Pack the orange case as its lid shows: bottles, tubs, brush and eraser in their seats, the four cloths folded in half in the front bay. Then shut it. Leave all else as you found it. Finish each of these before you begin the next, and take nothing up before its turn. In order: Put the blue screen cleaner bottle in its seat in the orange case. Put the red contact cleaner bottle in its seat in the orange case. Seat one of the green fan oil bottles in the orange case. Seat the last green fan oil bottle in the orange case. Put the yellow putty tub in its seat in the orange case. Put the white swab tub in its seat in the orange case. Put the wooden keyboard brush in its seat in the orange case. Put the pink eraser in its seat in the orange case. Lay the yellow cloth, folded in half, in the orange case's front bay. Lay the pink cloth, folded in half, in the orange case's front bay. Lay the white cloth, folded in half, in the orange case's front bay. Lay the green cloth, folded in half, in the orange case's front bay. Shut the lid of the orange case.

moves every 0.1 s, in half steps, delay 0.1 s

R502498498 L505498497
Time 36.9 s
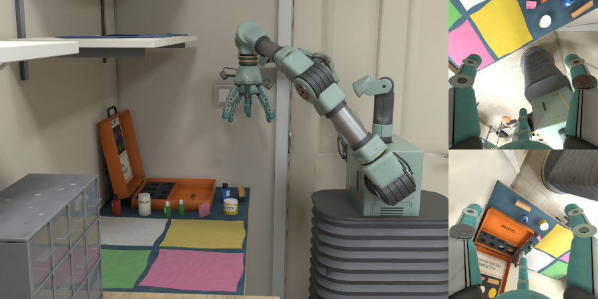C512 R525578776500600500499500400142t500418647i571541647m429541647e593532791 L519561691500600500501500600142t500582647i571459647m429459647e565533646

B501503505
B505511518
R501496492 B510521535
B514530551
B517537562
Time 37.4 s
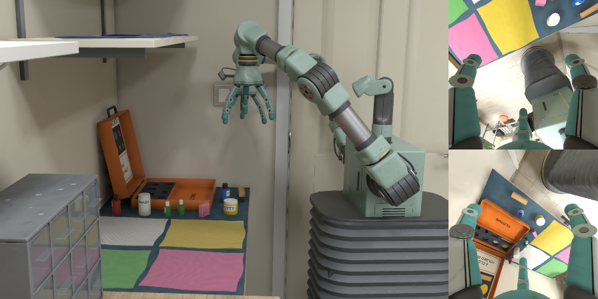C512 R514578758500600499508499400142t500418647i571541647m429541647e579531779 L516561673500600499492501600142t500582647i571459647m429459647e566533631

B518540567
B517540566
L510496510 B515536560
B513528549
B509519534
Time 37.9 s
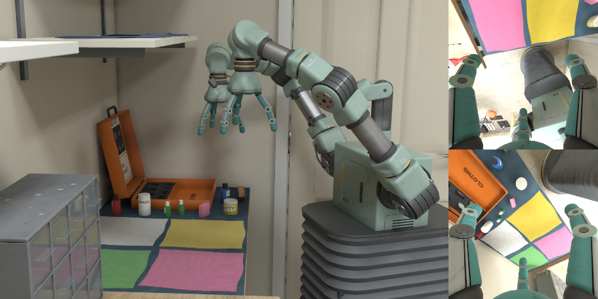C512 R495577712500600500529500404142t500418647i571541647m429541647e557531751 L515561629500600500471500596142t500582647i571459647m429459647e571532604

B504509516
hold
hold
hold
hold
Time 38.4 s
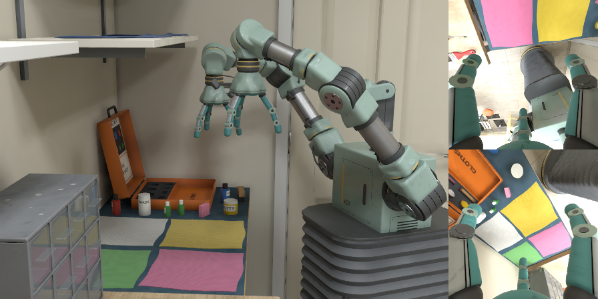C512 R493578705500600499533499405142t500418647i571541647m429541647e551532742 L516561623500600500467500594142t500582647i571459647m429459647e574533596

hold
hold
hold
hold
R505502507t500503500i497499500m503498500 L511502496
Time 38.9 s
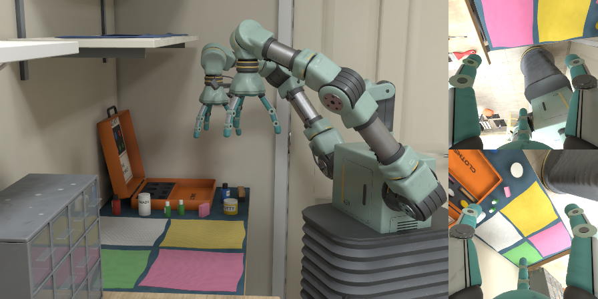C512 R492578703500600500533500405142t500418647i571541647m429541647e551532741 L515561621500600500467500594142t500582647i571459647m429459647e574533596

R506508513500502500500t500512500i490494500m510494500e491514517 L517508487
R506520523500504500500i490494500m510494500e487526536 L529518475500502500500
R508528536500506500500t500510499i491495499m509495499e487538552 L540526469500504500500
R510536548500508500500t500507499i491495499m509495499e489546561 L549532464
R510540557500510500500t500506500i490494500m510495500e495544562 L553534463500504500500
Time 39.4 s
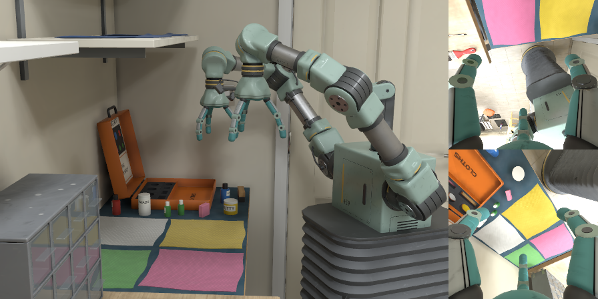C512 R493581708500600500531500405120t500431646i559534647m441534647e550535747 L520564618500600500468500595142t500582647i571459647m429459647e576532588

R512542559500510500500t500505500i490494500m511494500e502540559 L558536462500504500500
R512542559502510500500t500506500i489494500m511494500e507536554 L558536460502506500500
R512542559502510500500t500507500i490494500m510494500 L558538458502506500500
R510544559502510500500t500508500i490494500m510494500 L557538455
R510544559500510500500t500509500i490494500m510494500 L556538457500504500500
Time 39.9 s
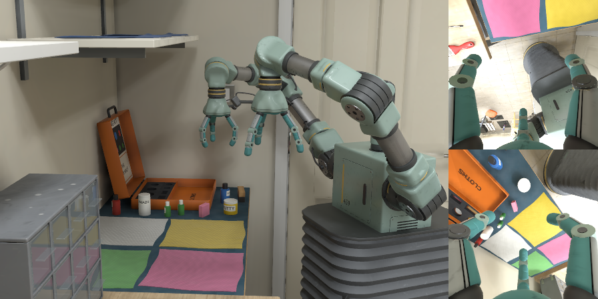C512 R495590720500600500524500403090t500441646i544525647m456525647e551543759 L530572610500600500472500596142t500582647i571459647m429459647e582534569

R510544559500510500500t500509500i490494500m510494500e517530542 L556538459500504500500
R510542559500510500500t500509500i491495500m509495500 L558538460500506500500
R512542559500510500500t500511500i496498500m504497500 L558536460500506500500
R512542559500510500500t500512500i497498500m503498500 L558536458500506500500
R512544559502510500500t500504500 L556536457
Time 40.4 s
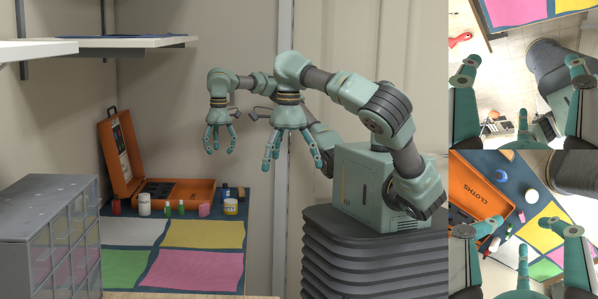C512 R496600733500600499517499401063t500456646i532519647m468518647e555550769 L541580602499600500475500597142t500582647i571459647m429459647e589539555

R510544559502510500500t500505499i489494497m510494497 L556538457500504498500
R510544559502512500500t500503500i499499500m501500500 L556538459500504498500
R510544557500512500500t500506499i495497498m506497498 L556538459500506500500
R513546555500512500500t500512497i489494496m511494496 L556538459500506500500
R513548553t500501501i503502501m497502501 L556538457500506500500
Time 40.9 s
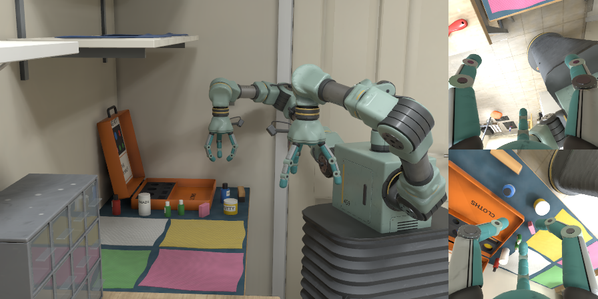C512 R498610745500600500509500400048t500464646i527515645m474515645e559558778 L552589593500600500478500598142t500582647i571459647m429459647e597545543

R516552549502508500500 L556538457
R516554548502508500500t500495502e514558535 L556538457500504500500
R517556544502508500500 L556536459500504500500
R517554542500508500500 L554536461500506500500
R516550537500508500500 L549532464
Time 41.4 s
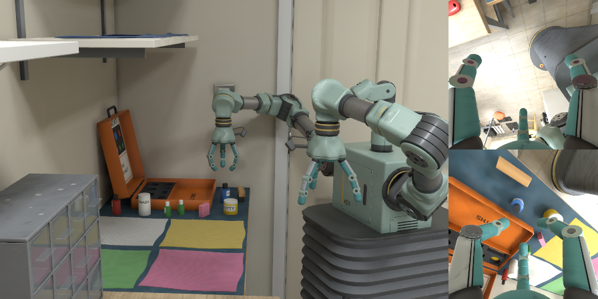C512 R500621755500600500503500400054t500465647i530517647m470518647e563570785 L563597585500600500482500598142t500582647i571459647m429459647e606553533

R513540529m499500500 L542526471
R511528520502504500500 L532518477500502500500
R506516511
L510504492
hold
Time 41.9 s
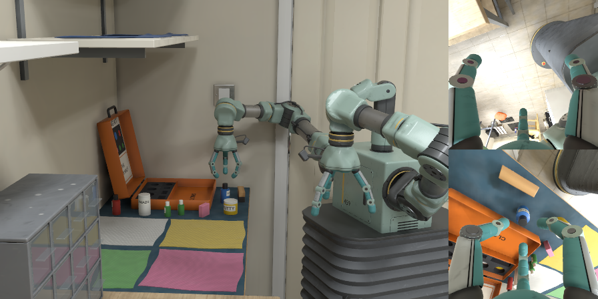C512 R502628760500600500499500400054t500465647i530517647m469518647e566578789 L570601580499600500484500599142t500582647i571459647m429459647e614558527

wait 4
R504496499
R506494499 L504496499
R508494499 L506496499
hold
hold
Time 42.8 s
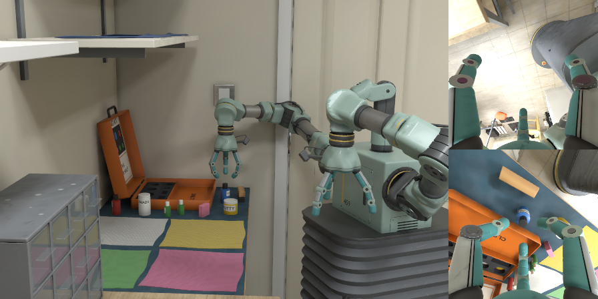C512 R502628760500600500499500400054t500465647i530517647m469518647e566578790 L570601580499600500484500599142t500582647i571459647m429459647e614558527

hold
R502496498
hold
R502498498
R502504498
R502514498500502500500
R500530498
R500542498 L502498498
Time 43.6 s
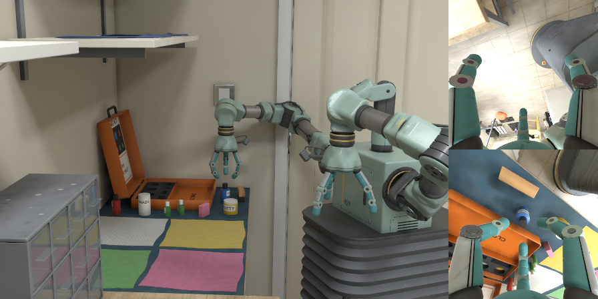C512 R502630760500600500499500400054t500465647i530517647m469518647e566579790 L570601580499600500484500599142t500582647i571459647m429459647e614558527

R500550498
R500554498
R502554498
R502550498
R502540498
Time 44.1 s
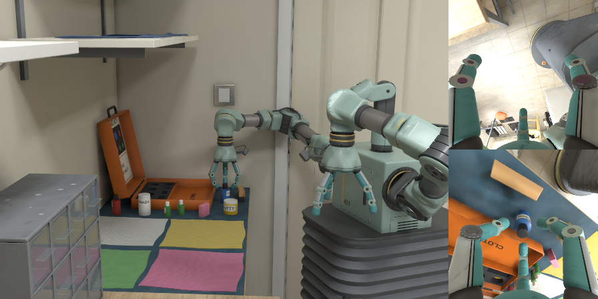C512 R502639760500600500498500400054t500465647i530517647m469518647e565585791 L570601580500600500484500599142t500582647i571459647m429459647e614558527

R502528500
hold
hold
R504498499
hold
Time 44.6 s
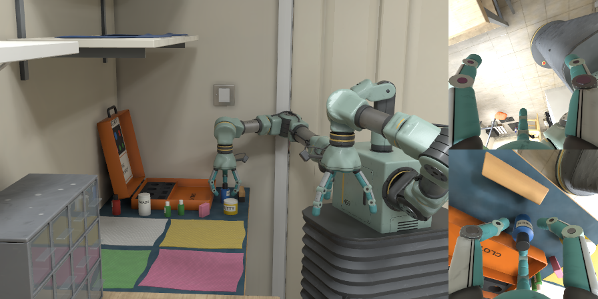C512 R502646760500600500498500400054t500465647i530517647m469518647e565587792 L570601580499600500484500599142t500582647i571459647m429459647e614558527

hold
Rt500502500i499499500m501499500
Rt500505500i496497500m504498500
Rt500505500
Rt500505500i496498500m504498500
Rt500505500i496498500m504498500
Rt500505500i496498500m504498500
Rt500505500i496498500m504498500
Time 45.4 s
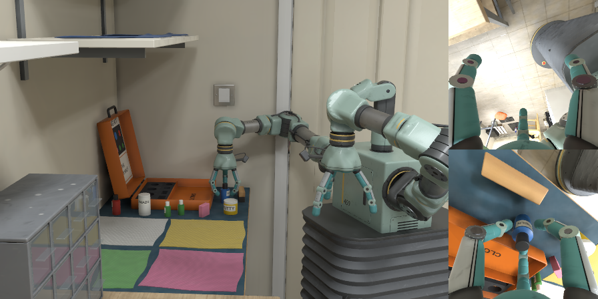C512 R502646760500600500498500400043t500471647i526515647m474515647e565587792 L570601580499600500484500599142t500582647i571459647m429459647e614558527

Rt500505500i496498500m504498500
Rt500501500i496498500m504497500
Rt500499500i496498500m504497500
Ri500499500m504497500
Rt500504499i497498499m503499499
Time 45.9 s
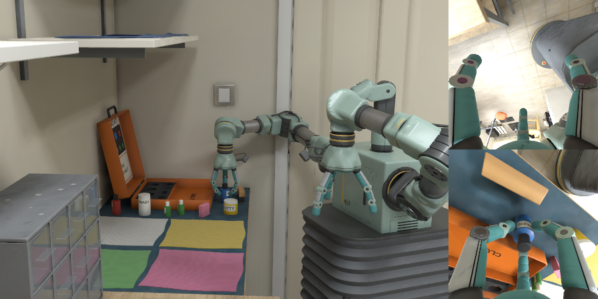C512 R502646760500600500498500400033t500475647i521512647m479511647e565587792 L570601580499600500484500599142t500582647i571459647m429459647e614558527

Rt500512496i488493494m512494494
Rt500517493i480490490m518491490
Rt500514494i481490490m517490491
hold
hold
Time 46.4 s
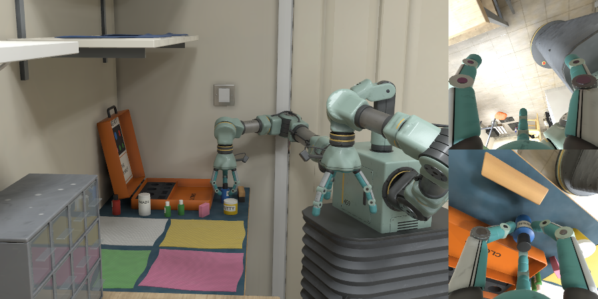C512 R502646760500600500498500400029t500478646i520512646m481511646e565587792 L570601580499600500484500599142t500582647i571459647m429459647e614558527

Rm516491492
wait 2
R504488501
R504476501
R504456501e498490498
R502440500e497484495
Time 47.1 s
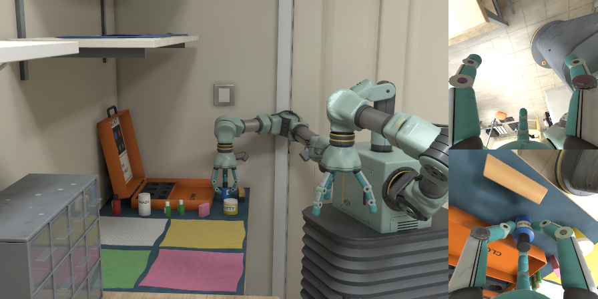C512 R502644760500600500498500400029t500477646i520512646m481511646e565587792 L570601580499600500484500599142t500582647i571459647m429459647e614558527

R493430507
R479430515
R463444526498504500500
R447462533498508500500
R438478540500512502500
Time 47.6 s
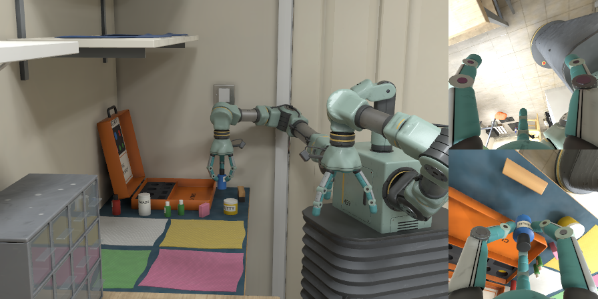C512 R496631764500600499496499400029t500477646i520512646m481511646e562580789 L570601580499600500484500599142t500582647i571459647m429459647e614558527

R431486543500512502500i482490491m517492492
R431490545502512502500
R431490545502510502500
R431492543502510502500t500515493i480489489m519491490
R431490543500510502500t500517492i478488487m521489488
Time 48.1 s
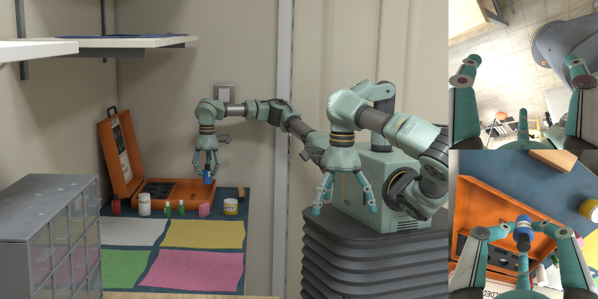C512 R483630772500600500489500401029t500478646i520512646m481511646e554574783 L570601580499600500484500599142t500582647i571459647m429459647e614558527

R433490543500510502500t500515493i479489489m519490490
R440490540500510502500t500516493i478487488m521489489
R452492530t500515494i480489489m519490490
R466494522502506500500t500513495i482490491m517492492
hold
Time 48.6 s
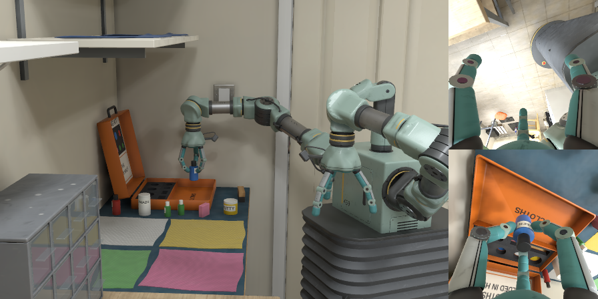C512 R471629780500600499483499402029t500478646i520512646m481511646e542571773 L570601580499600500484500599142t500582647i571459647m429459647e614558527

hold
hold
R502496500500500502500
hold
R502496498
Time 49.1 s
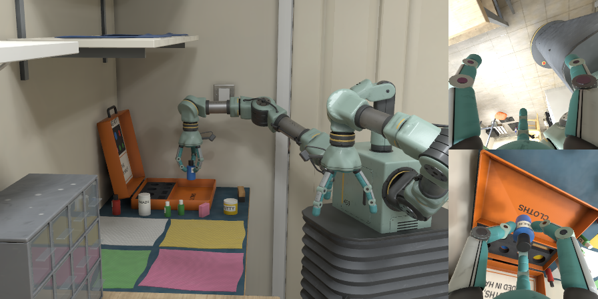C512 R469629781500600500482500402029t500478646i520512646m481511646e539571771 L570601580499600500484500599142t500582647i571459647m429459647e614558527

B503499500
B513494500
B526488501
B538483501
L487502502498500498500 B545480501
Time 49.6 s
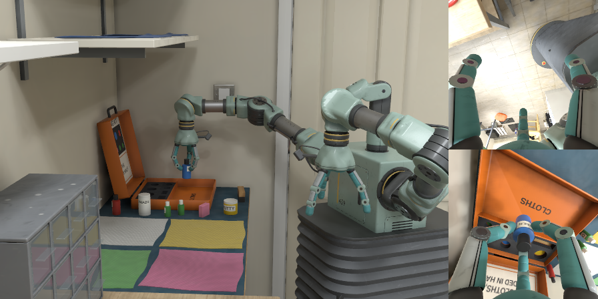C512 R462627782499600500482499402029t500478646i520512646m481511646e533571771 L564601580499600500483499599142t500582647i571459647m429459647e608558527

L494500501 B547479501
B544480501
B535484500
B523490500
hold
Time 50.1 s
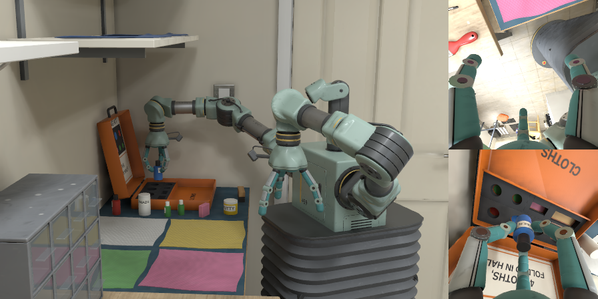C512 R435629784500600499482499402029t500478646i520512646m481511646e508571773 L538601583500600499483501599142t500582647i571459647m429459647e584558530

hold
hold
hold
hold
hold
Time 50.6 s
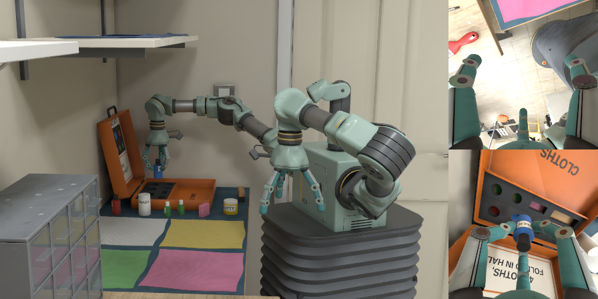C512 R436628783499600499482499402029t500478646i520512646m481511646e506571773 L539601582499600500483500599142t500582647i571459647m429459647e582558530

Ri482491491m517493492
hold
hold
hold
hold
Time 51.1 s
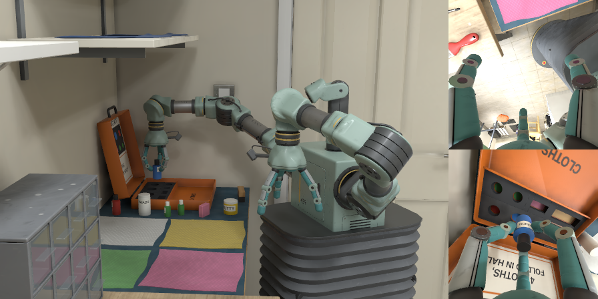C512 R435628784500600499482499402029t500478646i520512646m481511646e506571773 L538601582500600500483500599142t500582647i571459647m429459647e582558530

hold
hold
R500498500
R495500503500502500500
R486506508500504500500
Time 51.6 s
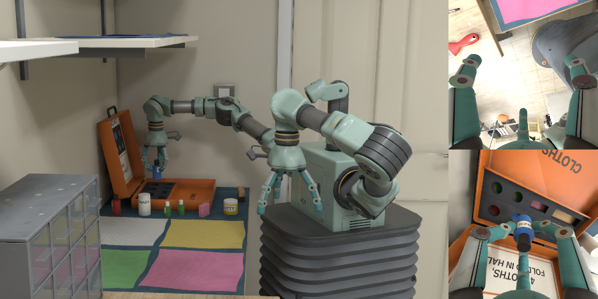C512 R435629784500600499482499402029t500478646i520512646m481511646e505571773 L538601582500600500483500599142t500582647i571459647m429459647e582558530

R478510510
R476518512502506500500
R476524512
R484530507
R493530505
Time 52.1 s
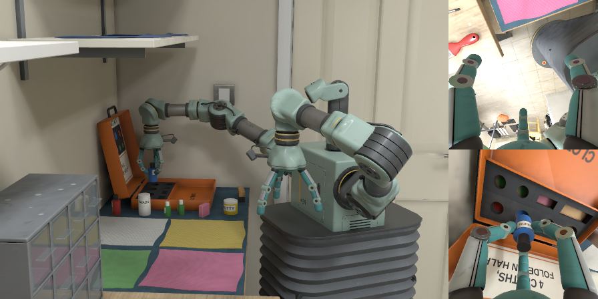C512 R430633786500600500479500402029t500478646i520512646m481511646e499574769 L538601582500600500483500599142t500582647i571459647m429459647e582558530

R500526502
R502518500
R504510499
hold
hold
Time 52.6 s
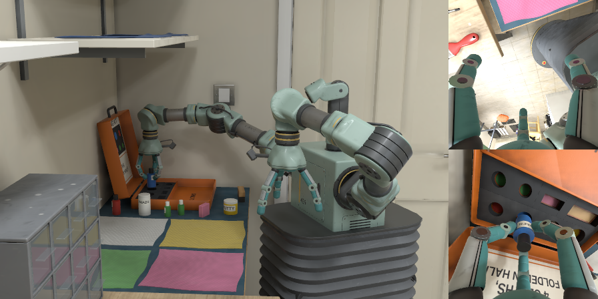C512 R429638787500600500479500402029t500478646i520512646m481511646e498577769 L538601582500600499483500599142t500582647i571459647m429459647e582558530

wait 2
R505498497
R505500497500502500500t500513494i481492491m517493492
R504502499
R504504499
R504508499
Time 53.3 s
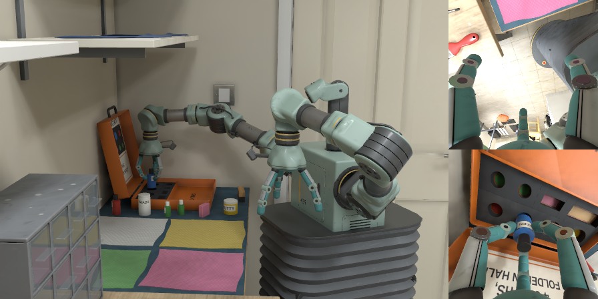C512 R429638787500600500478500402029t500478646i520513646m481512646e498577769 L538601582500600500483500599142t500582647i571459647m429459647e582558530

R502510498
R502510498
R502508498
R504510499
R504510499t500512495i482490491m518493491
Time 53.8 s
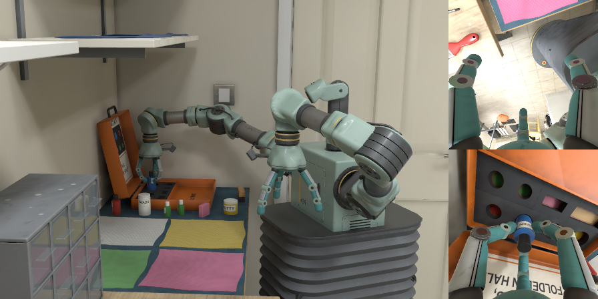C512 R429641787500600500478500403029t500478646i519513646m481512646e498578769 L538601582500600500483500599142t500582647i571459647m429459647e582558530

R504510499
R504510499
R504510499
R504508499
R504506499
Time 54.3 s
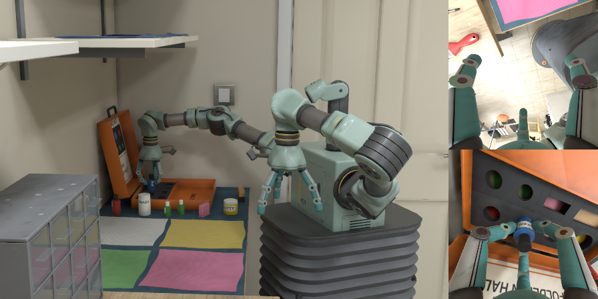C512 R429644787500600500478500403029t500478646i520513646m481512646e498580770 L538601582500600500483500599142t500582647i571459647m429459647e582558530

hold
Rt500513494i480490490m519493491
Rt500515493i478489488m521491489
R502500498t500517492i475488487m523490488
Rt500518492i474487486m524489487
R502496498
Ri475487487
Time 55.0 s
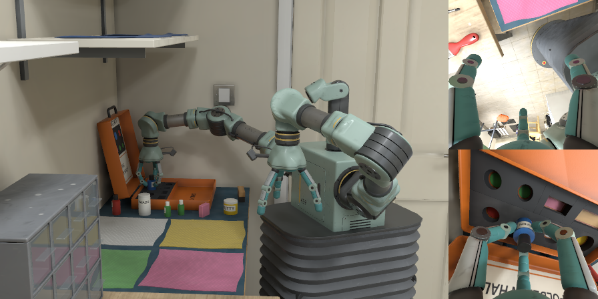C512 R429645787500600500478500402029t500479646i520513646m481512646e498580770 L538601582500600500483500599142t500582647i571459647m429459647e582558530

hold
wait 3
Rt500509496i485492493m514494494
Rt500501500i498499500m502499500
Rt500499500i501501500m499501500
Rt500498500i502501500m498501500
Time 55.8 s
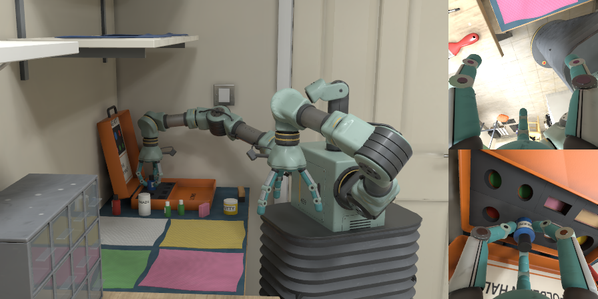C512 R429644787500600500478500403032t500478646i521514647m480513647e498580770 L538601582500600500483500599142t500582647i571459647m429459647e582558530

Rt500497499i503502499m497502499
Rt500495500i504502500m496502500
Rt500495500
Ri502500500
Rm498500500
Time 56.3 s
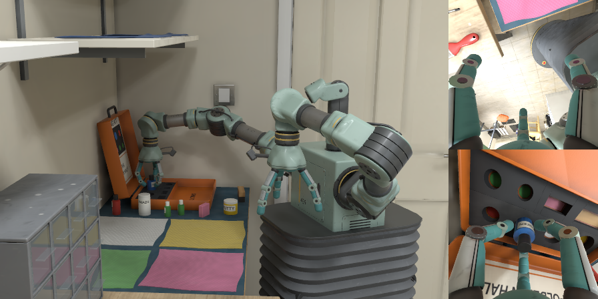C512 R429645787500600500478500402041t500472646i525516647m476515646e498580770 L538601582500600500483500599142t500582647i571459647m429459647e582558530

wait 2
R504486499
R504472499
R504448499
R505430497
R506418487
